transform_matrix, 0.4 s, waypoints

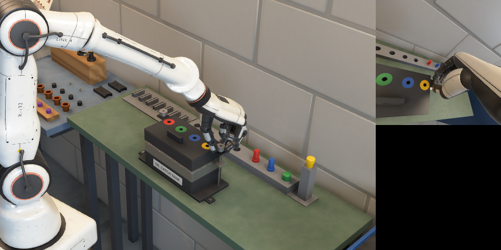R 548 -239 154, 1 1 -100, 84 -55 0, 13, tips 21 51 176, 34 84 178, 8 85 177, -14 58 82, -30 58 74. Base. Camera -577 -896 1059, 69 47 -54, 57 -82 2
matrix: 0.546 0.837 0.006 0.548 0.837 -0.546 0.011 -0.239 0.012 -0.001 -1.000 0.154; gripper: 0.013; thumb: 0.021 0.051 0.176; index: 0.034 0.084 0.178; middle: 0.008 0.085 0.177; ring: -0.014 0.058 0.082; little: -0.030 0.058 0.074
base: 0.000 0.000 0.000

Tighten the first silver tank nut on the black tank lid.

matrix: 0.776 0.631 -0.001 0.550 0.631 -0.776 0.012 -0.238 0.007 -0.010 -1.000 0.153; gripper: 0.000; thumb: 0.026 0.088 0.160; index: 0.030 0.066 0.171; middle: 0.008 0.068 0.170; ring: -0.014 0.060 0.079; little: -0.031 0.060 0.072
